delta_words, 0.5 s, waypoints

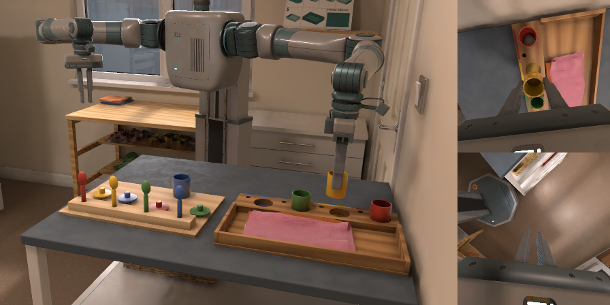R -527 316 1600, 0 100 -1, -89 0 -46, 16. L 286 390 1016, -1 100 1, -24 1 -97, 49. Base. Camera 505, 1 30 95, 100 -3 0

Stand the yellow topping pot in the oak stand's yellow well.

R right 0 tipaway 0 L right 13 down 31 near 3 tipaway 0 close 4 B500500500
